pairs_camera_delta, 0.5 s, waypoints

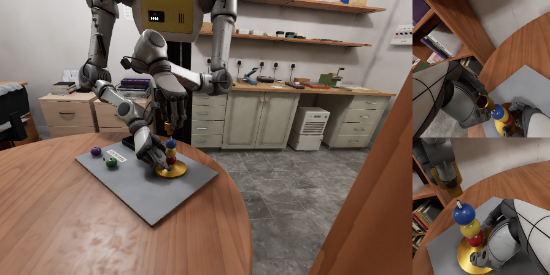R -125 82 624, 71 66 27, -8 45 -89, 27, tips 14 21 134, 17 80 136, 7 47 74, -11 44 66. L -108 -42 564, -6 90 43, -72 -33 60, 21, tips 15 -31 134, 25 -70 135, 7 -67 135, -11 -47 60. Base. Camera 392, 6 -90 -43

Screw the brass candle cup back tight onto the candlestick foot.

R: position x=+0 y=+5 z=+2 rotation rx=-0.1 ry=-0.2 rz=+0.4 grip=-15 thumb thumb_x=+0 thumb_y=+3 thumb_z=+0 index index_x=-1 index_y=-3 index_z=-1 middle middle_x=+0 middle_y=+0 middle_z=+1 ring ring_x=+0 ring_y=+0 ring_z=+1 | L: position x=+1 y=+4 z=+3 grip=-15 thumb thumb_x=-1 thumb_y=-15 thumb_z=-4 index index_x=-1 index_y=+9 index_z=-3 middle middle_x=+0 middle_y=+6 middle_z=-2 ring ring_x=+0 ring_y=+0 ring_z=+0 | base forward=+0 left=+0 turn_left=+0.0
